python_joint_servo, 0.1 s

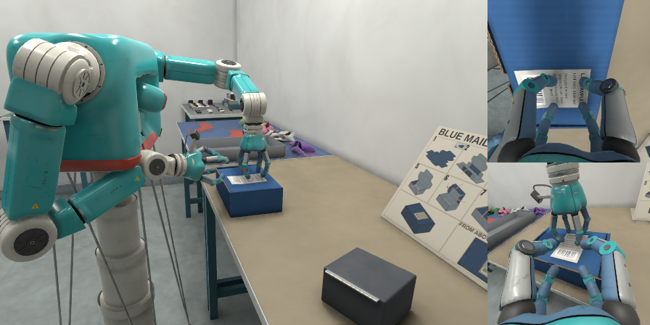R joints -21 8 -48 132 -14 -34 147, 308 -5 945, 79 57 -22, 20 -59 -79, 50, tips 0 -32 123, 32 0 123, 0 31 123, -32 0 123. L joints 81 30 -87 96 82 -76 -43, 419 63 901, 1 1 -100, 58 81 2, 51, tips 0 30 124, 32 0 124, 0 -34 124, -32 0 125. Torso joints 495. Base. Camera 299 -905 1229, 9 95 -29, 100 -9 0
right.servo_j([-0.370, 0.140, -0.833, 2.305, -0.238, -0.588, 2.567])
right.gripper.move(0.050)
right.move_thumb(0.000, -0.032, 0.123)
right.move_index(0.032, 0.000, 0.123)
right.move_middle(0.000, 0.031, 0.123)
right.move_ring(-0.032, 0.000, 0.123)
left.servo_j([1.414, 0.528, -1.513, 1.672, 1.435, -1.319, -0.756])
left.gripper.move(0.051)
left.move_thumb(0.000, 0.030, 0.124)
left.move_index(0.032, 0.000, 0.124)
left.move_middle(0.000, -0.034, 0.124)
left.move_ring(-0.032, 0.000, 0.125)
torso.move(0.495)
base.move(0.000, 0.000, 0.000)

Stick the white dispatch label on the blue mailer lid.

right.servo_j([-0.376, 0.286, -0.740, 2.346, -0.174, -0.386, 2.574])
right.gripper.move(0.053)
right.move_thumb(0.000, -0.033, 0.123)
right.move_index(0.033, 0.000, 0.123)
right.move_middle(0.000, 0.033, 0.123)
right.move_ring(-0.034, 0.000, 0.123)
left.servo_j([1.408, 0.526, -1.523, 1.717, 1.412, -1.321, -0.706])
left.gripper.move(0.047)
left.move_thumb(0.000, 0.030, 0.123)
left.move_index(0.031, 0.000, 0.124)
left.move_middle(0.000, -0.030, 0.123)
left.move_ring(-0.031, 0.000, 0.124)
